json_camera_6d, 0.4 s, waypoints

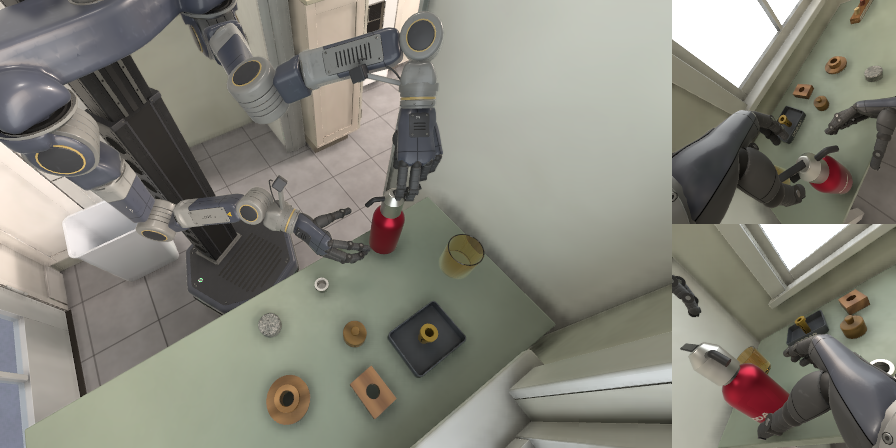R 44 14 727, 91 -13 40, 33 80 -50, 96, tips 15 -9 124, 21 102 125, 4 103 125, -13 103 122, -28 102 103. L 127 -89 614, 1 53 85, -3 -85 53, 65, tips 16 -7 124, 23 -87 125, 6 -87 125, -10 -41 65, -21 -39 58. Camera 736, -1 -53 -85
{"right": {"position": [0.044, 0.014, 0.727], "rotation": [0.257, -0.583, -0.771, 0.330, 0.802, -0.497], "gripper": 0.096, "thumb": [0.015, -0.009, 0.124], "index": [0.021, 0.102, 0.125], "middle": [0.004, 0.103, 0.125], "ring": [-0.013, 0.103, 0.122], "little": [-0.028, 0.102, 0.103]}, "left": {"position": [0.127, -0.089, 0.614], "rotation": [-1.000, 0.026, -0.010, -0.028, -0.847, 0.531], "gripper": 0.065, "thumb": [0.016, -0.007, 0.124], "index": [0.023, -0.087, 0.125], "middle": [0.006, -0.087, 0.125], "ring": [-0.010, -0.041, 0.065], "little": [-0.021, -0.039, 0.058]}}

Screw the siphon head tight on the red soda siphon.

{"right": {"position": [0.022, 0.018, 0.718], "rotation": [0.255, -0.583, -0.771, 0.332, 0.802, -0.497], "gripper": 0.096, "thumb": [0.015, -0.009, 0.124], "index": [0.021, 0.102, 0.125], "middle": [0.004, 0.102, 0.125], "ring": [-0.013, 0.103, 0.122], "little": [-0.027, 0.102, 0.104]}, "left": {"position": [0.126, -0.100, 0.598], "rotation": [-0.967, 0.218, -0.131, -0.254, -0.823, 0.508], "gripper": 0.064, "thumb": [0.016, -0.007, 0.124], "index": [0.024, -0.086, 0.125], "middle": [0.006, -0.087, 0.125], "ring": [-0.010, -0.040, 0.066], "little": [-0.021, -0.039, 0.059]}}
